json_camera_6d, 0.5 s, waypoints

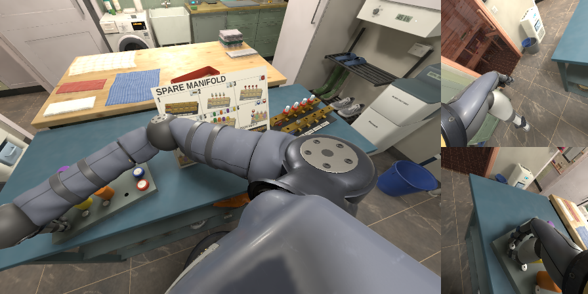R -467 228 432, 0 61 79, -90 -35 27, 12, tips 15 31 125, 24 58 126, 6 58 126, -10 40 66, -21 39 60. L -568 410 45, 0 61 79, 96 22 -16, 96, tips 15 12 123, 21 -106 124, 4 -106 125, -12 -107 122, -28 -104 102. Base. Head -45 52. Camera 525, 0 -61 -79
{"right": {"position": [-0.467, 0.228, 0.432], "rotation": [-0.446, 0.710, -0.546, -0.895, -0.355, 0.270], "gripper": 0.012, "thumb": [0.015, 0.031, 0.125], "index": [0.024, 0.058, 0.126], "middle": [0.006, 0.058, 0.126], "ring": [-0.010, 0.040, 0.066], "little": [-0.021, 0.039, 0.060]}, "left": {"position": [-0.568, 0.410, 0.045], "rotation": [0.272, -0.762, 0.588, 0.962, 0.217, -0.163], "gripper": 0.096, "thumb": [0.015, 0.012, 0.123], "index": [0.021, -0.106, 0.124], "middle": [0.004, -0.106, 0.125], "ring": [-0.012, -0.107, 0.122], "little": [-0.028, -0.104, 0.102]}, "base": [0.000, 0.000, 0.000], "head": [-0.791, 0.916]}

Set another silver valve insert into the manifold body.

{"right": {"position": [-0.465, 0.215, 0.417], "rotation": [-0.442, 0.711, -0.546, -0.897, -0.351, 0.268], "gripper": 0.000, "thumb": [0.016, 0.041, 0.122], "index": [0.023, 0.057, 0.124], "middle": [0.006, 0.054, 0.124], "ring": [-0.009, 0.040, 0.061], "little": [-0.021, 0.039, 0.056]}, "left": {"position": [-0.568, 0.410, 0.045], "rotation": [0.272, -0.762, 0.588, 0.962, 0.217, -0.163], "gripper": 0.096, "thumb": [0.015, 0.012, 0.123], "index": [0.021, -0.106, 0.124], "middle": [0.004, -0.106, 0.125], "ring": [-0.012, -0.107, 0.122], "little": [-0.028, -0.104, 0.102]}, "base": [0.000, 0.000, 0.000], "head": [-0.791, 0.916]}
